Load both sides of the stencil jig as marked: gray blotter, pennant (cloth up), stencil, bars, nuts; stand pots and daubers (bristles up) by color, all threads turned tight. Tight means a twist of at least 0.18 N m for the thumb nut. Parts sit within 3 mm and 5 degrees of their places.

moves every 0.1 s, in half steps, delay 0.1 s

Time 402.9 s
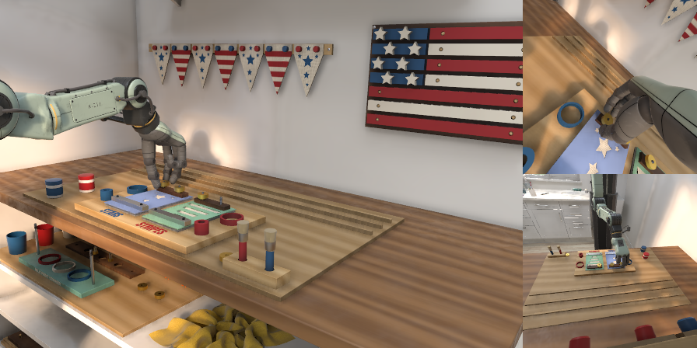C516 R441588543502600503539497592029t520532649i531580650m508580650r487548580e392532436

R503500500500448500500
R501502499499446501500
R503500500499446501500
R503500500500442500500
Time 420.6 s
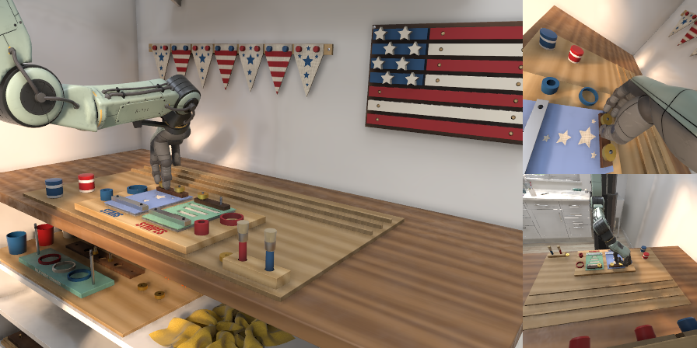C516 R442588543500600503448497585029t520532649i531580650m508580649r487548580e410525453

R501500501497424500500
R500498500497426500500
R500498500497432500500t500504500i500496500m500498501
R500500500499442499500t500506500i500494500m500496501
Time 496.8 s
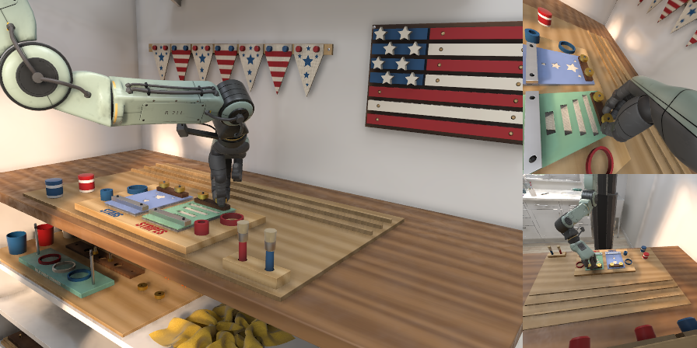C516 R481589510499600502506498600016t519539648i531574650m508574649r487551568e408522436

R499500501501562499500
R499500501501558499500
R499500501499554499500
R499500501499550499500
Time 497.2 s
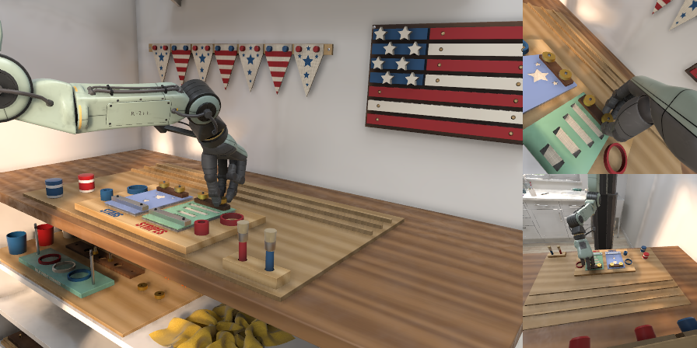C516 R481589510500600502549498587016t519539648i531574650m508574649r487551567e398524432

R499498501500548497500
R499498501500548497500
R499498501500546500500
R500500500500546500500
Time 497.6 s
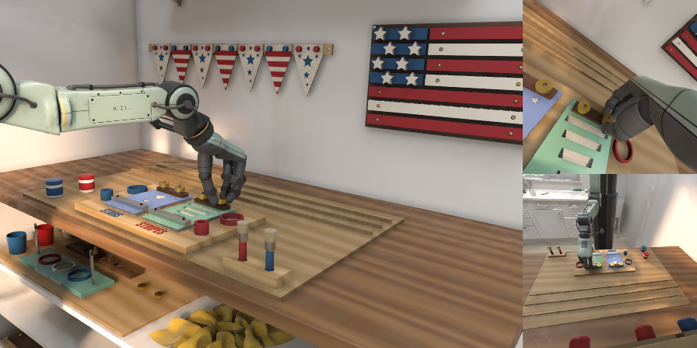C516 R481589510502600502577498563016t519539648i531574650m508574650r487551567e394525431

R500500500499548499500
R499498501499550499500
R500500503499552499500
R501500501500554500500
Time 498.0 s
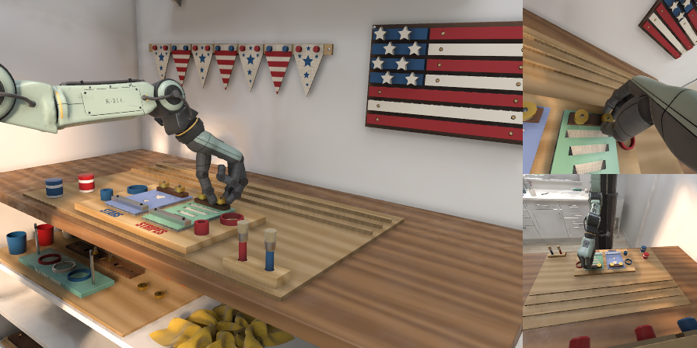C516 R481589510502600501595497531016t519539648i531574650m508574650r487551567e394524434

R500498500500556500500
R501500501499562499500
R501500501497566500500
R501498501499570501500
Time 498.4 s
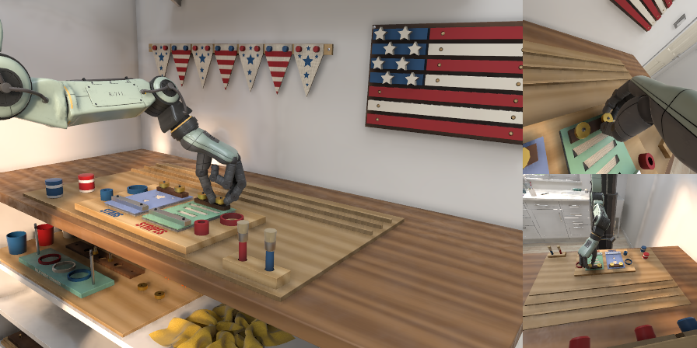C516 R481589511503600500599497487016t520539649i531574650m508574650r487551567e399522443

R501500501499576501500
R501500501499578501500
R501498501499578501500
R501498501499576501500
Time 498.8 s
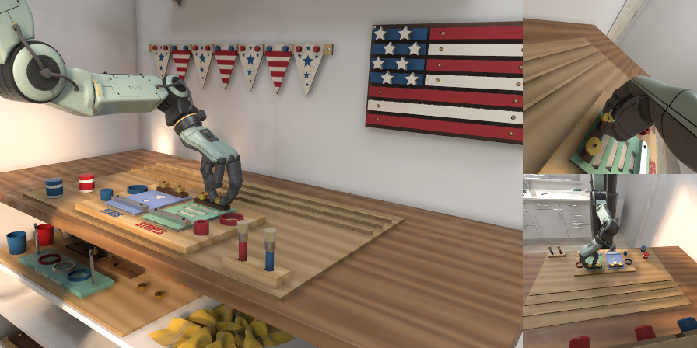C516 R481589511502600498576497435016t519539649i531574650m508574650r487551567e409515460

R501498499499568501500
R501498499499558501500
R501498499499552501500
R501498499500550500500t502513496r500501500
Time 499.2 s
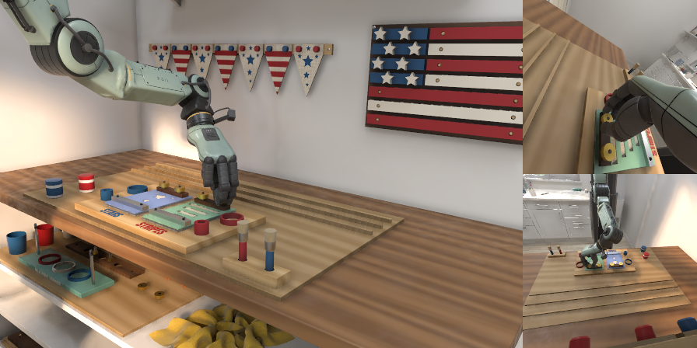C516 R481589511501600497537497407016t520539649i531574650m508574650r487551567e420504474

R501498499500538500500t501506498i499497499m500498499
R501498499500524503500t499500500i500501500m500501500r500499500
Rt501500500r500499500
R499498499500504500500t501500500i500501500m500501500
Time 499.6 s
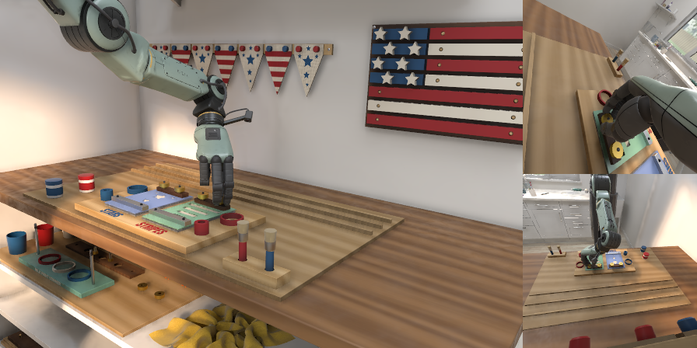C516 R481589511500600497512497401019t519537649i531575650m507575650r487551567e427496480

Rt501500500i500501500m500501500
Rt500499500i500502500m500502500
Rt500496500i500505500m500504500r500500502
Rt500495499m500504500r500499506
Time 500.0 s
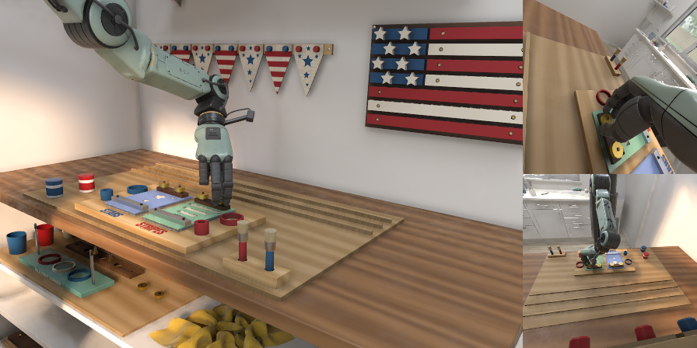C516 R481589511500600497511497401024t519534649i531578650m508577650r487551568e427496480

Rt500497500i500502500r500499506
R500500500500494500500r500499507
R500500500500476500500t500501500m501500500r500499506
R500500500500460500500r500499505
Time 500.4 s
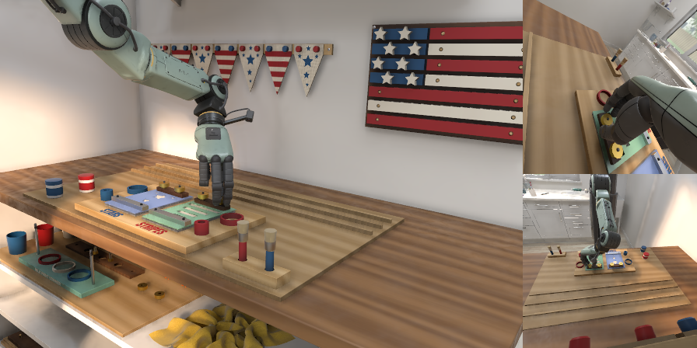C516 R481589511500600497519497402030t519531649i531580650m508580650r487549577e424499478

R497500500501454499500
R499498499501452499500
R499500499500444500500
R500502500500432500500
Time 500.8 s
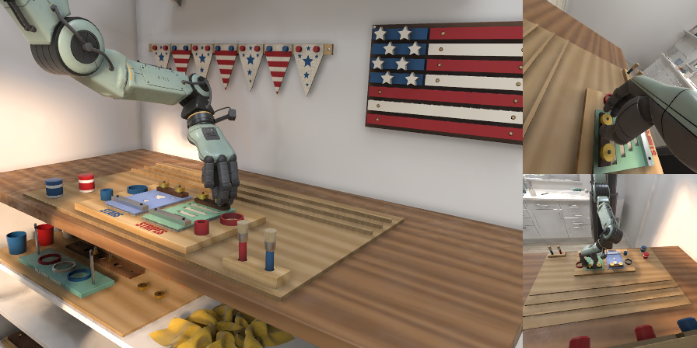C516 R481588511501600497555497416029t519532649i531580650m509580650r487549579e413511467

R499502499501426499500
R499500499501424499500
R499500499501422499500
R500500497501424499500
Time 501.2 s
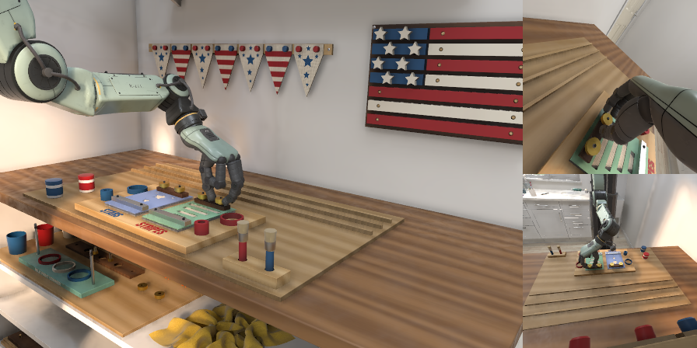C516 R481588511502600498592497460029t519532649i531580650m509580650r487549579e402520449

R500502497503428500500
R500502500503432500500
R501500499501438499500
R501500499501444499500
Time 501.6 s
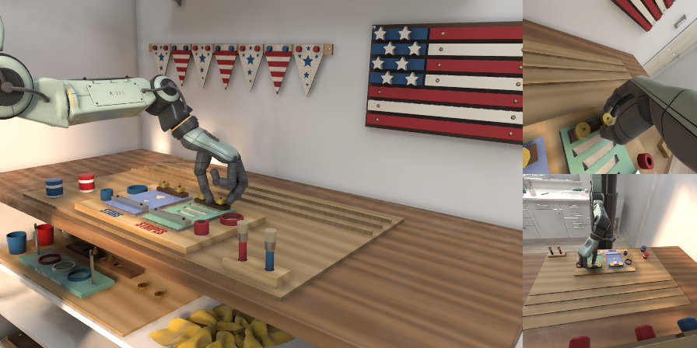C516 R481588511503600499599497511029t519532649i531580650m509580650r487549579e395524437

R500502500503446500500
R500502500503448500500
R501500499501452501500
R501500499501452501500
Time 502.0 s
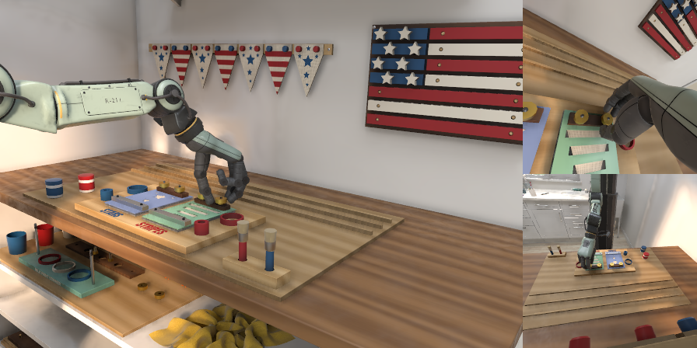C516 R481588510503600501587497548029t519532649i531580650m509580650r487549579e393525432

R500500500501452501500
R500500500501454499500
R501500499500454500500
R501502499500452500500
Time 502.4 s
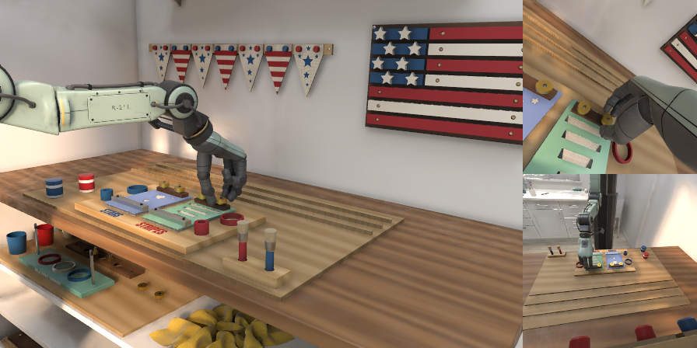C516 R481588510502600502565497576029t519532649i531580650m509580650r487549579e395525431

R503500500501450501500
R501500499501448501500
R501500499500444500500
R500500500500442500500
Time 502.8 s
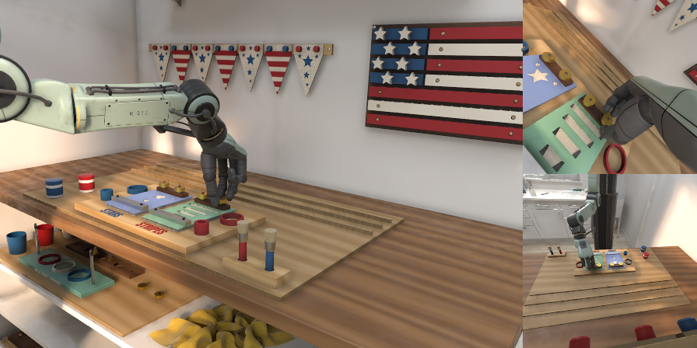C516 R481589510501600503530497595029t519532649i531580650m509580650r487549579e403523434

R503498500500438500500
R503500500499430501500
R503500500499424501500
R501500501499424501500
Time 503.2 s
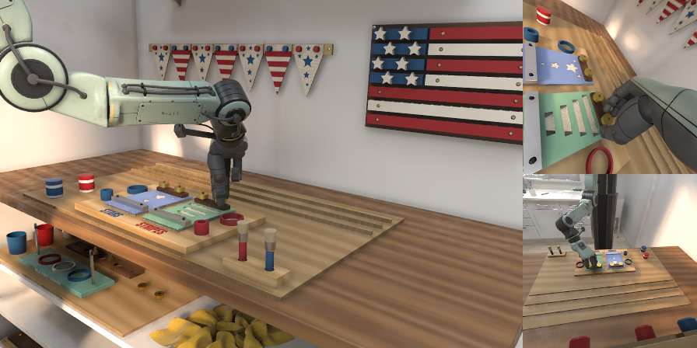C516 R481588510500600503478497598029t519532649i531580650m509580650r487549579e418518440

R503500500499426501500
R501500499499428501500t500501500i500498500m500499500
R500498500499438501500t500505500i500495500m500495500
R500498500499450501500i500495500
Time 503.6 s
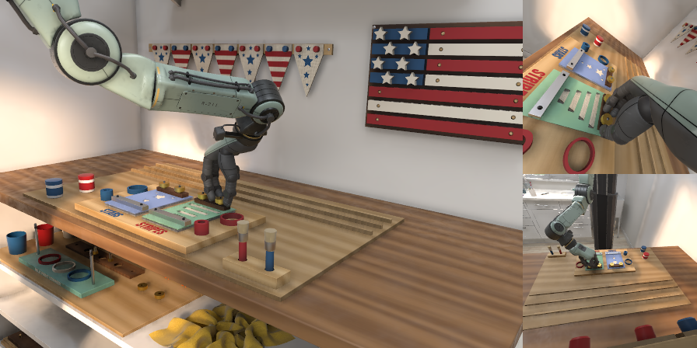C516 R482588510498600503432496574025t519534649i531578650m509578650r487549579e435507450

R500500500497456500500t500504500i500495500m500495500
R500502500499456499500t500499500i500494500m500495500
R500500500500466500500t500502499i499498499m500499499
R500500500499482501500t501508498i499497499m500498499r500500498
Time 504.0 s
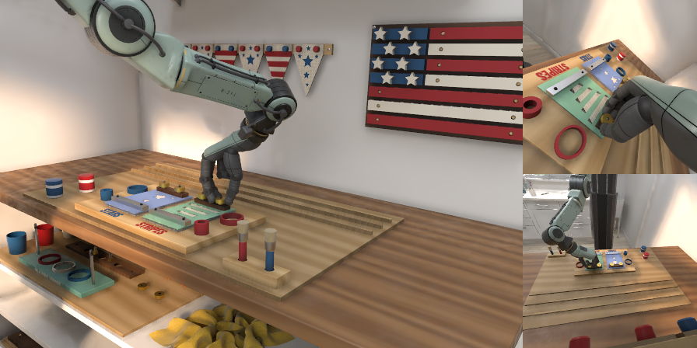C516 R481589511498600502413497549019t520535649i531574650m508574650r487549579e445497459

R501500499497504500500t501515496i499495498m499496498r500500496
R500500497500526500500t501513497
R499500499500540500500t500509497i499495498r500500497
R497498500500544500500t501510497i499494498r500500497
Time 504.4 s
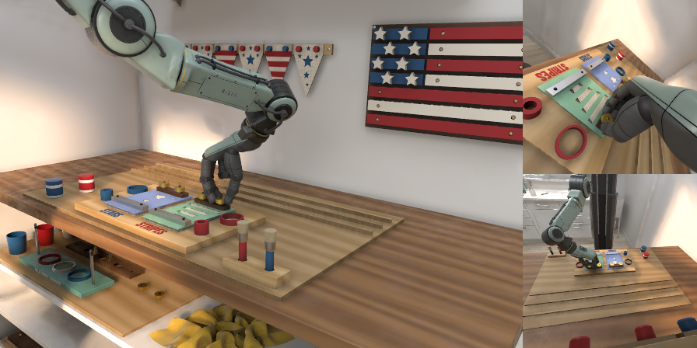C516 R482589510497600502421497562017t519538648i531574650m508574649r487549575e441502455

R497500500500548500500t502512497m500495498r500500497
R499500499500556500500t503514496i499494498m500494497r500501497
R499500499501566499500r500501497
R497500500501572499500i498493498r500501497
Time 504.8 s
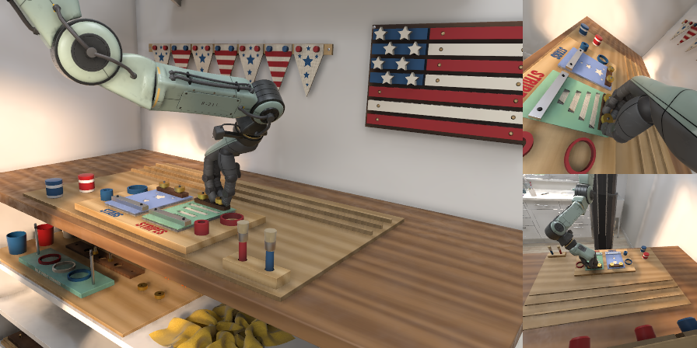C516 R482589510498600502453497588016t519538648i531573650m508573649r487550571e427513445

R497498500500574500500m500494498r500501497
R497500500500576500500
R497500500501574499500r499501498
R497498500501566499500
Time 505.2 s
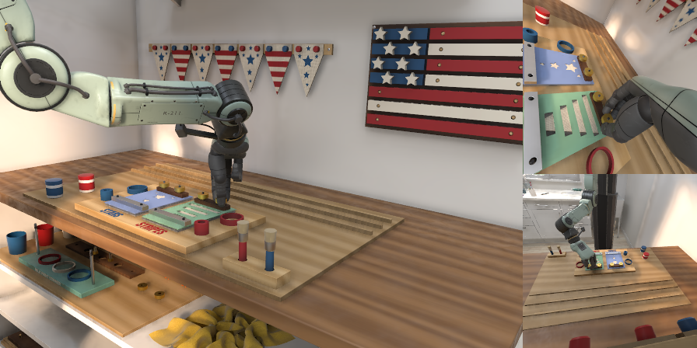C516 R481589510500600503508497600016t518538648i531574650m508574649r486551568e410521436

R499498501501562499500
R499500501499558499500
R499500501499554499500
R499500501499552499500
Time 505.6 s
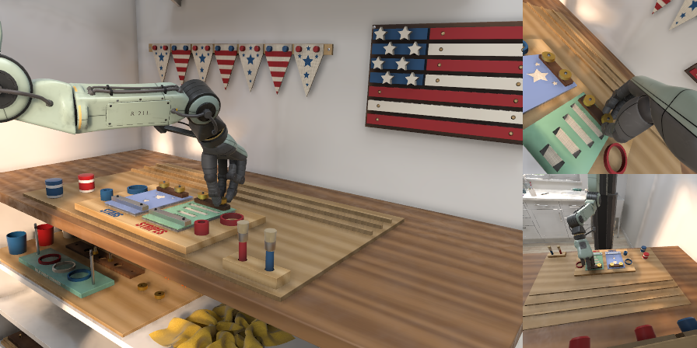C516 R481589510501600502549498587016t518538648i531574650m508574649r486551567e399524432

R499500501500550497500
R499498501501546499500
R499498501500546500500
R499500501499548499500
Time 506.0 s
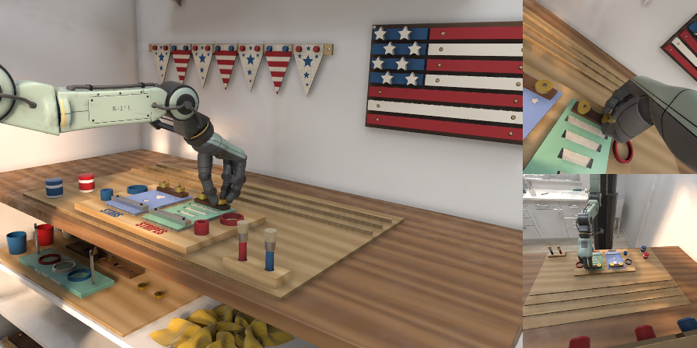C516 R481589510502600502577497564016t519538648i531574650m508574649r486551567e394525431

R499500501499548499500
R499498501499548499500
R499500501499550499500
R500500500500552500500
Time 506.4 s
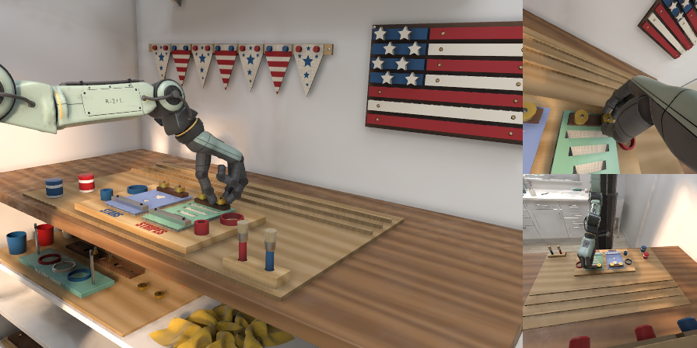C516 R481589510503600501595497531016t519538648i531574650m508574649r486551567e394525433

R500498500500554500500
R500500503497560500500
R500500503497564500500
R500498503499568501500
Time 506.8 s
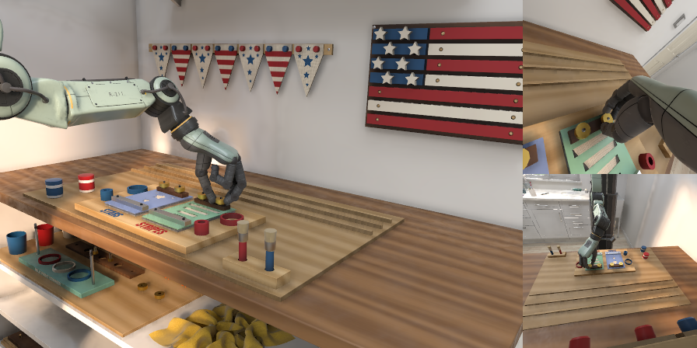C516 R481589511503600500599497487016t519538648i531574650m508574649r486551567e398523441

R501498501499574501500
R501500501499578501500
R501500501499578501500
R501498501499576501500
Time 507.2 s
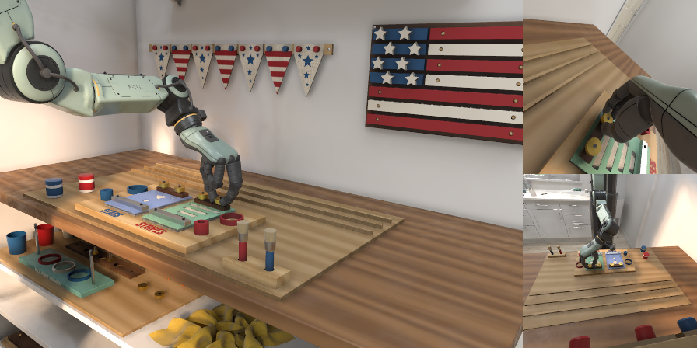C516 R481589511503600499576497435016t519538648i531574650m508573649r486551567e407516458

R501498501499572501500
R501498501499564501500
R501498501499556501500
R501498501501552501500
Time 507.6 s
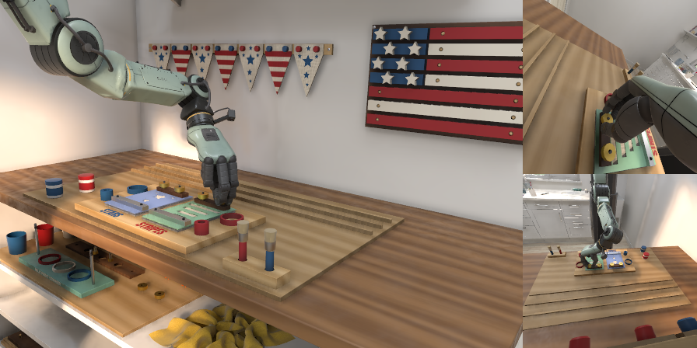C516 R481589511502600497536497407016t519538648i531574650m508573649r486551567e419505473

R500498500501544501500t502508498i499495498m500496498
R501498499500530503500t500501500i500499500m500499500
R501498499499516501500t500499500i500501500m500501500
hold
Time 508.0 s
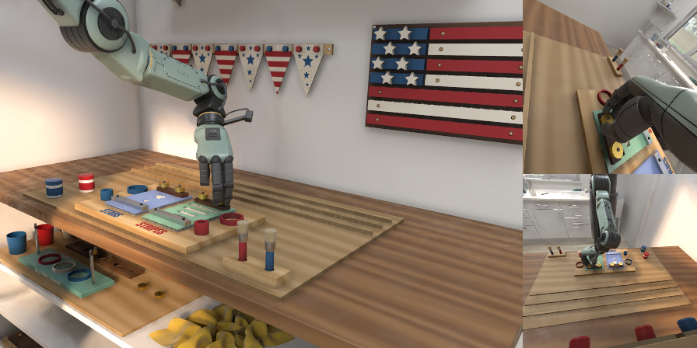C516 R481589511501600497512497401019t518536648i531574650m508574650r486551567e426496480

Rt501500500i500501500m500501500
R499500499501500501500i500501500m500501500
Rt500497500i500504500m500504500
R500500500i500504500
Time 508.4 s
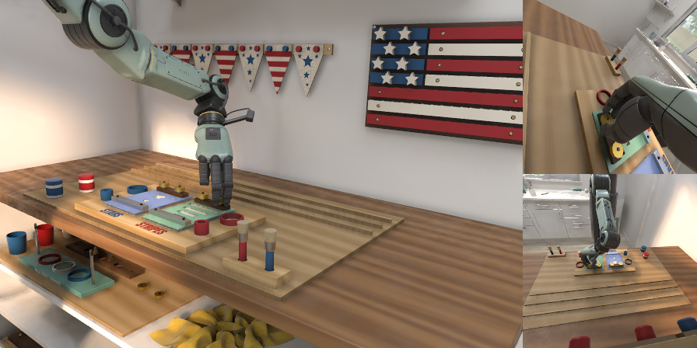C516 R481589511500600497512497401023t519535648i531577650m508576650r486551567e426496480

Rt500497499
Rt500499500m500501500r500498504
R500500500500486500500m500501500r501497507
R500500500500466500500r501498509
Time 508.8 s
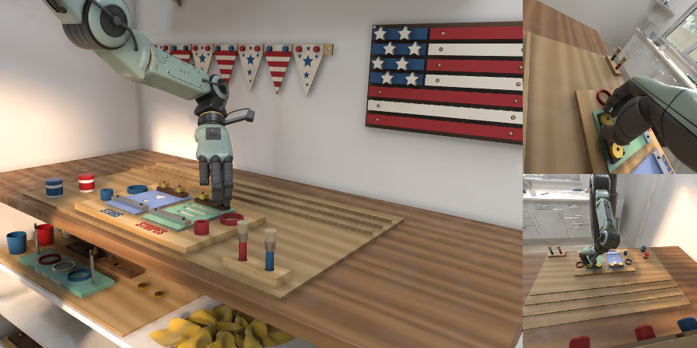C516 R481589511500600497516497401028t519532648i531580650m508579650r486549571e425498479

R499500499500454500500r500499507
R499498499501450499500r500500505
R499500499501444499500
R499502499500436500500
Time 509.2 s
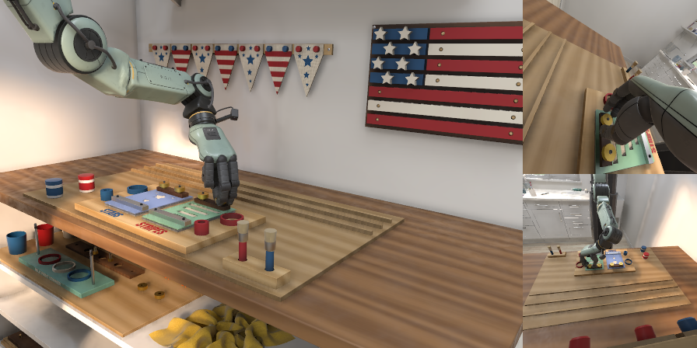C516 R481588511501600498552498414028t519533648i531580650m508580650r487548579e414510467

R499502499500428500500
R499500499501424499500
R499500499501422499500t501499500
R500500497501422499500
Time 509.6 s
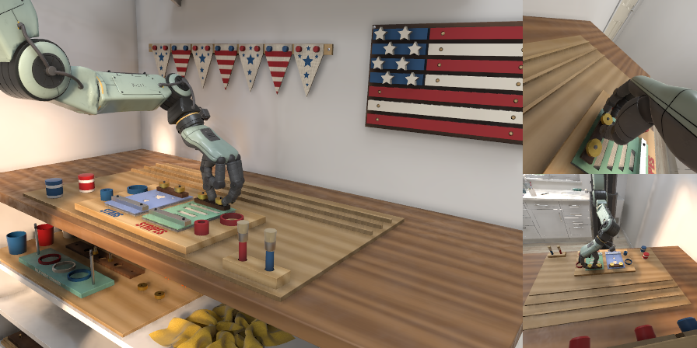C516 R481588511502600498590498456028t519532648i531580650m508580650r487548579e403520451

R500502497501428499500
R500502500501432499500
R500502500503436500500
R500500500503442500500
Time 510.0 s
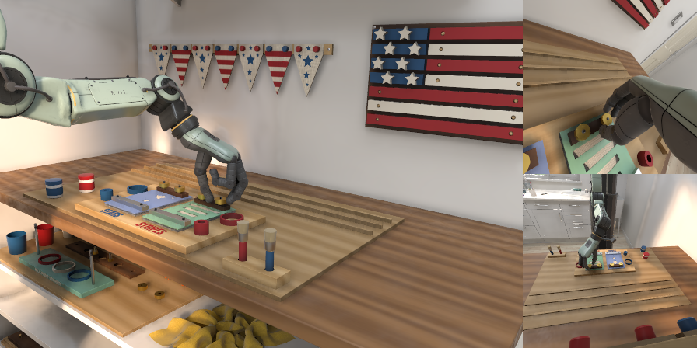C516 R481588511502600499600498508029t520532648i531580650m508580650r487548579e396524437

R500500500503446500500
R501502499503448500500
R501502499503452500500
R501500501503454500500
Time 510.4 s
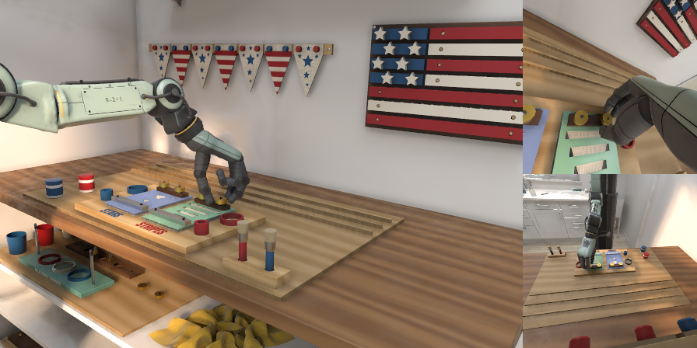C516 R481588510503600501589497546029t520532648i531580650m508580650r487548579e393525432

R500502500500454500500
R501502499500454500500
R501500499501454501500
R501500499501452501500
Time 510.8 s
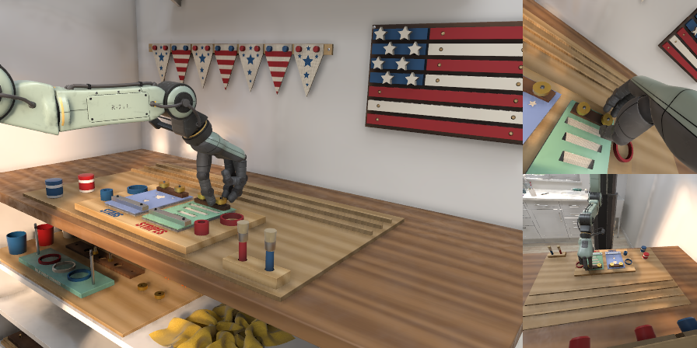C516 R481589511502600502568497573029t520532648i531580650m508580650r487548579e395525431

R501500499500450500500
R501500499500450500500
R501500499500446500500
R503498500500444500500
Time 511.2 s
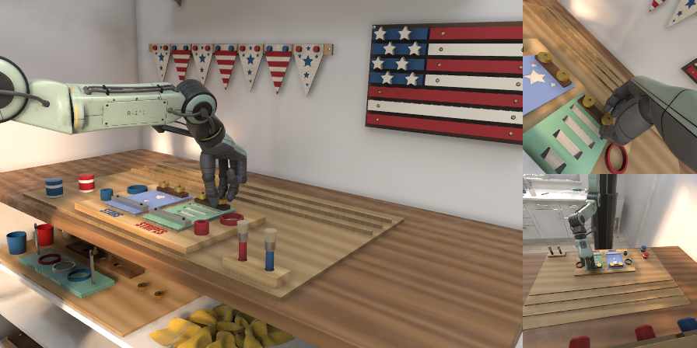C516 R481589510501600503535497594029t520532648i531580650m508580650r487548579e402523433

R501500501500442500500
R500500500500434500500
R501500499499428501500
R503500500499424501500
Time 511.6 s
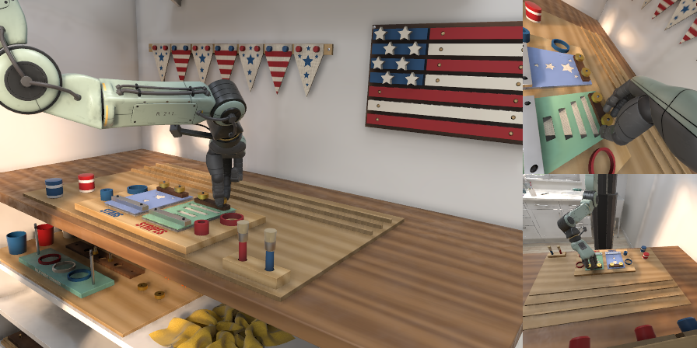C516 R481588510500600503486497599029t520532648i531580650m508580650r487548579e415519439

R503500500499426501500
R503500500499428501500
R500500500499434501500t500502500i500496500m500497500
R500498500499444501500t500504500i500494500m500495500
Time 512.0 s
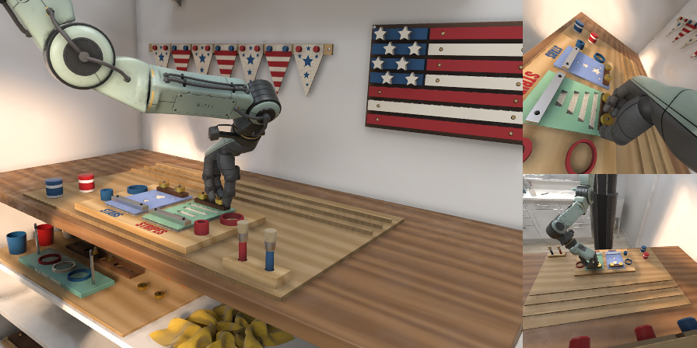C516 R482589511498600503437497577028t520532648i531579650m508579650r487548579e433509449

R500500500499454501500i500494500
R500500500500458500500t500504500i500494500m500495500
R500500500500458500500t500503500i499499499m500495500
R500500500497472500500t500501500i499498499m501500500
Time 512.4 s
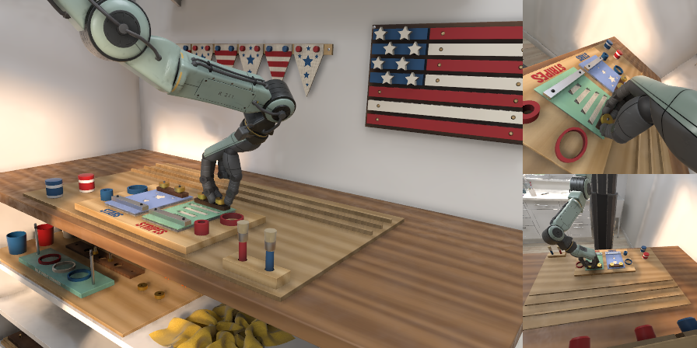C516 R481589511497600503414496552019t520536649i531574650m508573650r487548579e444498458

Rt500505499i499495499m500499499r500500499
R501500499500514500500t500510497i499493498m500497497r500500496
R501500499500532500500m500496498
R499500499500542500500t500510497i499493498m500496498r500500496
